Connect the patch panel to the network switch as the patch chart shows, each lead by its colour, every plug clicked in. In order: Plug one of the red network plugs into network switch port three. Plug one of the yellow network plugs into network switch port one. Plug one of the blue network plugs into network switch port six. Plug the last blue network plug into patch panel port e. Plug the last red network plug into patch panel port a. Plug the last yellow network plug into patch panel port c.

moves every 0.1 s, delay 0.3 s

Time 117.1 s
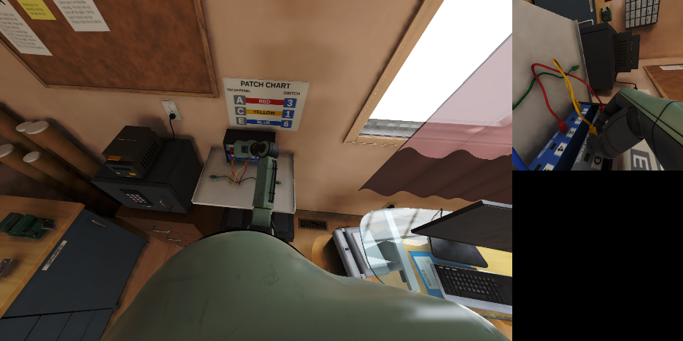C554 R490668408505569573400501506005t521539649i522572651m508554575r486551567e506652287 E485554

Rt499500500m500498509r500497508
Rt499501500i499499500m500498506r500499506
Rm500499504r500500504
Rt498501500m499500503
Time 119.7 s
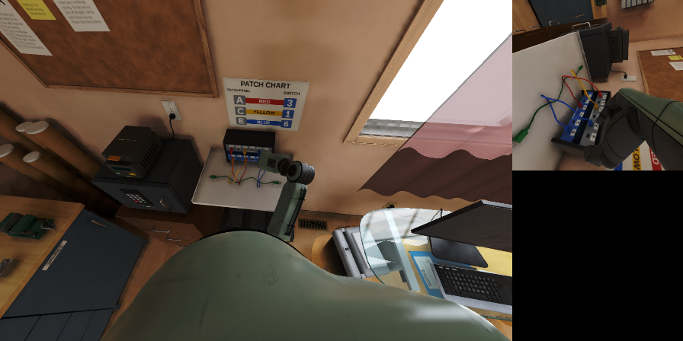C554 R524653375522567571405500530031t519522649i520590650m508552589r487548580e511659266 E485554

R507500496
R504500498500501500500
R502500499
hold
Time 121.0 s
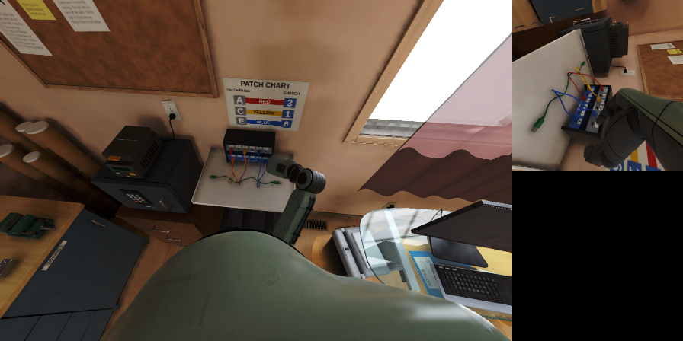C554 R533653369527567570407500535031t519522649i520591650m508552589r487548580e511660262 E485554

done
